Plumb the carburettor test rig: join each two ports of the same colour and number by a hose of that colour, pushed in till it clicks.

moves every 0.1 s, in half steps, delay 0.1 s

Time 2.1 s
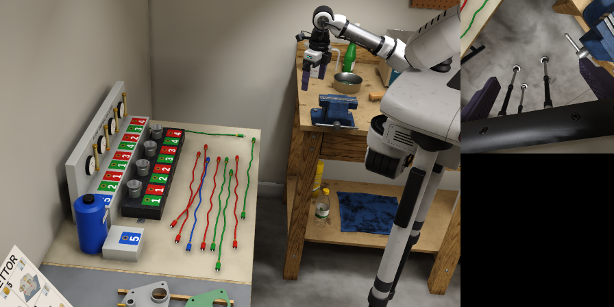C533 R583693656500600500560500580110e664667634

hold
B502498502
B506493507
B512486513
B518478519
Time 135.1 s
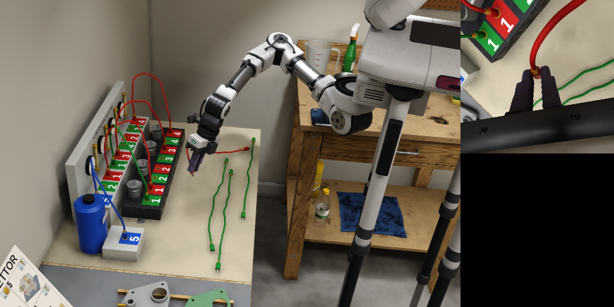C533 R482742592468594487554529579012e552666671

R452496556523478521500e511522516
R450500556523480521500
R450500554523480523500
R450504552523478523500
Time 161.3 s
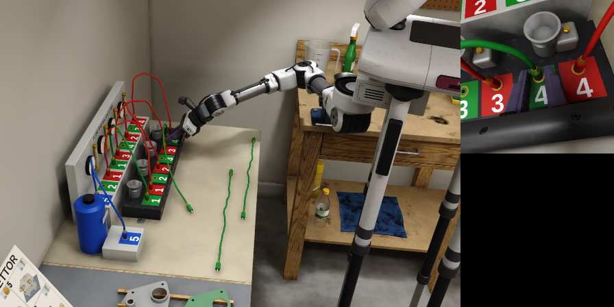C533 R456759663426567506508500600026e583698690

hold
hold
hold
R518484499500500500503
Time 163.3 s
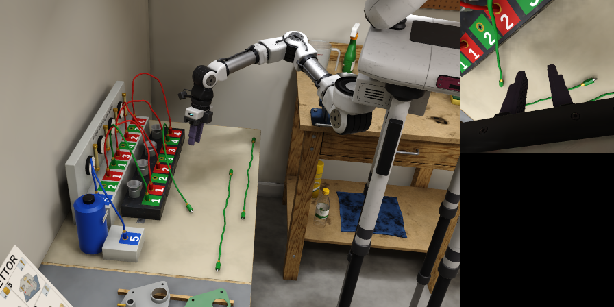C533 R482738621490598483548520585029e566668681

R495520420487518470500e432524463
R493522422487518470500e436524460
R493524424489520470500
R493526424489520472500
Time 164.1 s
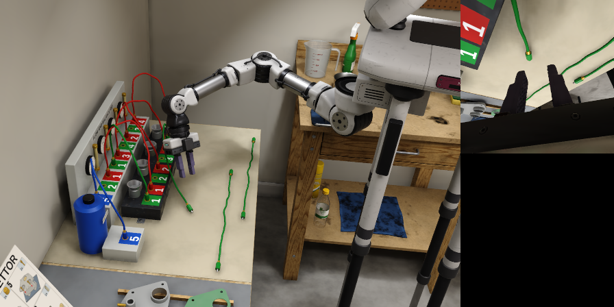C533 R479750588522590462577507563029e540682664

R504554456489520478500
R507550472493514486500
R507540484496508494500
R504522492498504498500
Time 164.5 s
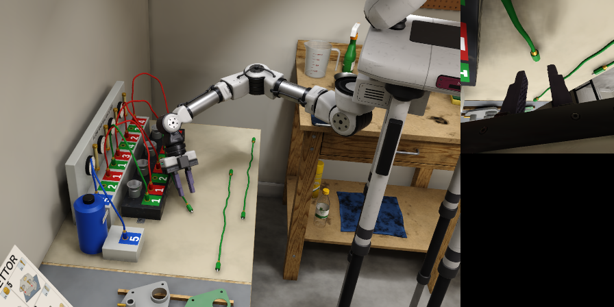C533 R481761579529584453585500552029e535693659

hold
R500500500
hold
R500502500500500500497
R504518494
R508536488e496514494
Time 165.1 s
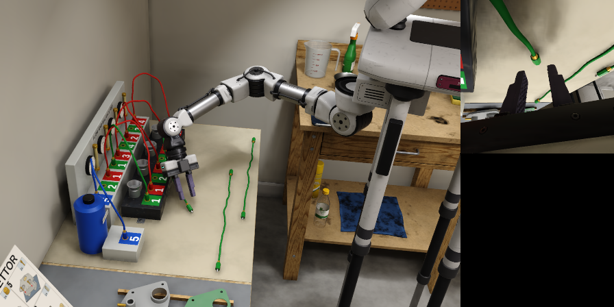C533 R481763579529583453586500552029e535693659

R508538488498500498500e496518494
R506528490e498516496
R506518492500500500500e500510498
R504512494e500502498
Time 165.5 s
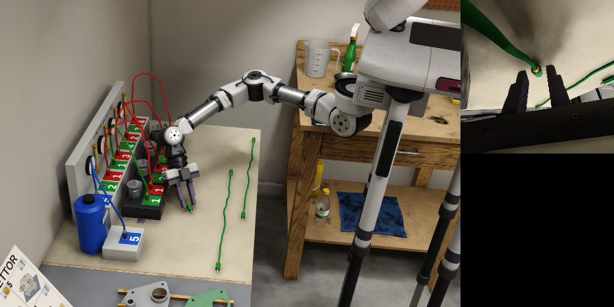C533 R482770577530583452586499552026e534697658

hold
R500504500
R500500500500500500474
hold
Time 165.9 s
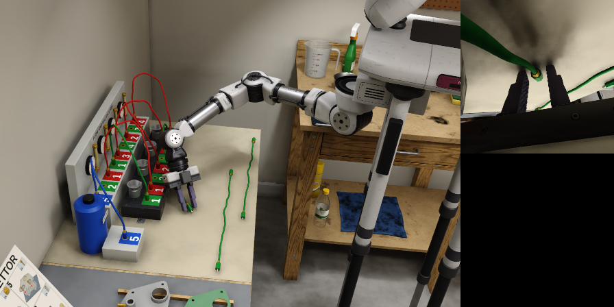C533 R483771576530583452585499552026e534698658

hold
hold
hold
hold
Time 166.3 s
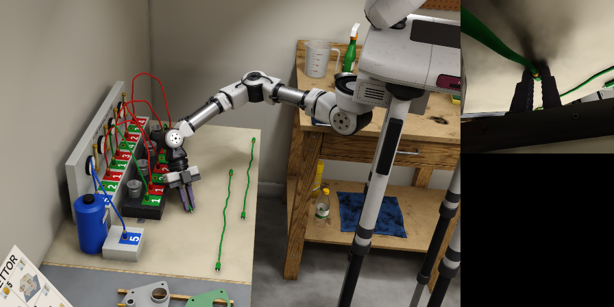C533 R483771576530583452585499552012e534698658

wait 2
R496476506502498504500
R492450512504496508500
R489428526509490516500
R485418539515484523500e515422513
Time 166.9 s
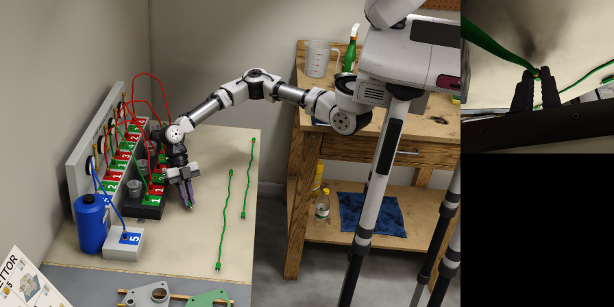C533 R482764578527585455584502554012e535691659

R482414551517480527500e519416513
R480416555517480527500e525426515
R476422561517480527500e529432515
R474424563519480529500
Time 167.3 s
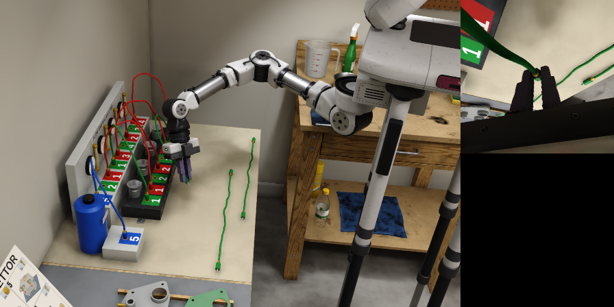C533 R478748587516593467576510564012e539678662

R475426565519482529500
R473428567517482529500
R471430569517480527500e535474523
R469430569517480527500e533482523
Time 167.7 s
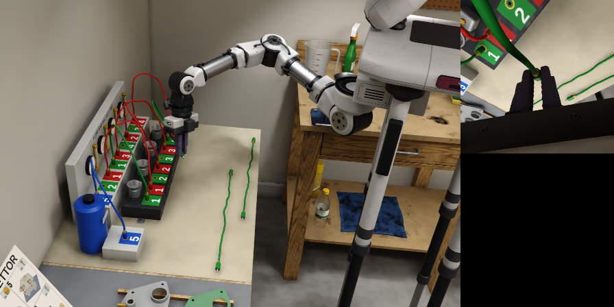C533 R472732602498598482563515576012e546666666

R467434571517480529500e531494525
R463436574517482529500e529502525
R459442574517482529500
R453450572519482529500
